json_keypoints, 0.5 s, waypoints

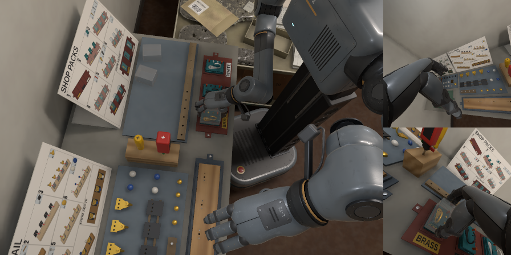R 345 -42 54, 3 0 -100, 89 -45 2, 72, tips 18 1 124, 27 89 125, 6 89 124, -14 43 56. L 500 347 557, 0 0 -100, -100 0 0, 96, tips 17 13 122, 29 -106 123, 6 -107 125, -18 -107 121. Base. Camera 628 347 1097, -17 -32 -93, -94 34 6
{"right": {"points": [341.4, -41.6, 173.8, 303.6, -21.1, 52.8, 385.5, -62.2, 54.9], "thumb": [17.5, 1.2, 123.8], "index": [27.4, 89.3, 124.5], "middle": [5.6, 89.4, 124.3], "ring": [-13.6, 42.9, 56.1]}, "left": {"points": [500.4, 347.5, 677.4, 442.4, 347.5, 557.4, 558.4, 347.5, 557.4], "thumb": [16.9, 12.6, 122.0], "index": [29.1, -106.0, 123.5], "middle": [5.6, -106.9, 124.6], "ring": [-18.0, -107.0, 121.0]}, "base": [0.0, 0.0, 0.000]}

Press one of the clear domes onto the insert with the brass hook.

{"right": {"points": [341.7, -41.7, 159.6, 310.7, -24.4, 38.7, 379.0, -58.8, 40.5], "thumb": [19.6, 40.6, 119.7], "index": [25.5, 68.5, 123.5], "middle": [5.6, 72.0, 121.5], "ring": [-13.4, 42.5, 56.5]}, "left": {"points": [500.4, 347.6, 677.4, 442.4, 347.6, 557.4, 558.4, 347.6, 557.4]}, "base": [0.0, -0.2, 0.000]}
